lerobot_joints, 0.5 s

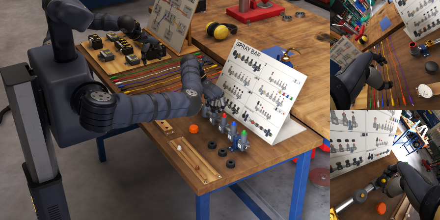R joints 74 -1 -83 64 40 -108 117, 611 -16 951, 1 0 -100, 53 -85 1, 21, tips 9 28 123, 23 67 125, 5 61 123, -10 43 56, -22 41 51. L joints 92 76 -89 124 59 -73 63, 495 327 1063, 0 0 -100, -98 -18 0, 60, tips 15 -9 124, 24 -84 125, 6 -85 126, -10 -40 66, -21 -39 60. Torso joints 742. Base. Camera -232 -1348 1985, 35 76 -55, 89 -45 -5
{"right_j1.pos": 74.1, "right_j2.pos": -0.5, "right_j3.pos": -82.9, "right_j4.pos": 63.8, "right_j5.pos": 39.7, "right_j6.pos": -108.0, "right_j7.pos": 116.7, "right_grip.pos": 22, "right_thumb_x.pos": 8.8, "right_thumb_y.pos": 28.3, "right_thumb_z.pos": 123.3, "right_index_x.pos": 23.4, "right_index_y.pos": 67.1, "right_index_z.pos": 124.8, "right_middle_x.pos": 5.2, "right_middle_y.pos": 61.2, "right_middle_z.pos": 123.4, "right_ring_x.pos": -9.9, "right_ring_y.pos": 42.7, "right_ring_z.pos": 56.0, "right_little_x.pos": -21.7, "right_little_y.pos": 41.4, "right_little_z.pos": 51.1, "left_j1.pos": 91.7, "left_j2.pos": 76.1, "left_j3.pos": -89.0, "left_j4.pos": 124.2, "left_j5.pos": 59.2, "left_j6.pos": -73.3, "left_j7.pos": 63.1, "left_grip.pos": 63, "left_thumb_x.pos": 14.7, "left_thumb_y.pos": -9.0, "left_thumb_z.pos": 124.4, "left_index_x.pos": 23.9, "left_index_y.pos": -84.0, "left_index_z.pos": 125.4, "left_middle_x.pos": 5.9, "left_middle_y.pos": -84.6, "left_middle_z.pos": 125.5, "left_ring_x.pos": -10.3, "left_ring_y.pos": -40.2, "left_ring_z.pos": 66.2, "left_little_x.pos": -21.2, "left_little_y.pos": -39.5, "left_little_z.pos": 59.8, "t1.pos": 741.9, "forward.pos": 0.0, "left.pos": 0.0, "turn_left.pos": 0.0}

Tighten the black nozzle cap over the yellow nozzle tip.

{"right_j1.pos": 74.5, "right_j2.pos": 0.4, "right_j3.pos": -83.3, "right_j4.pos": 65.4, "right_j5.pos": 39.5, "right_j6.pos": -105.5, "right_j7.pos": 113.0, "right_grip.pos": 36, "right_thumb_x.pos": 10.6, "right_thumb_y.pos": 19.8, "right_thumb_z.pos": 123.4, "right_index_x.pos": 23.3, "right_index_y.pos": 74.7, "right_index_z.pos": 124.9, "right_middle_x.pos": 5.9, "right_middle_y.pos": 71.1, "right_middle_z.pos": 124.4, "right_ring_x.pos": -10.0, "right_ring_y.pos": 42.8, "right_ring_z.pos": 57.4, "right_little_x.pos": -21.2, "right_little_y.pos": 40.9, "right_little_z.pos": 51.7, "left_j1.pos": 91.7, "left_j2.pos": 76.1, "left_j3.pos": -89.0, "left_j4.pos": 124.3, "left_j5.pos": 59.2, "left_j6.pos": -73.3, "left_j7.pos": 63.1, "left_grip.pos": 63, "left_thumb_x.pos": 14.7, "left_thumb_y.pos": -9.0, "left_thumb_z.pos": 124.4, "left_index_x.pos": 23.9, "left_index_y.pos": -84.2, "left_index_z.pos": 125.4, "left_middle_x.pos": 5.9, "left_middle_y.pos": -84.7, "left_middle_z.pos": 125.5, "left_ring_x.pos": -10.3, "left_ring_y.pos": -40.2, "left_ring_z.pos": 66.1, "left_little_x.pos": -21.7, "left_little_y.pos": -39.3, "left_little_z.pos": 59.2, "t1.pos": 741.9, "forward.pos": -0.2, "left.pos": 0.0, "turn_left.pos": 0.0}
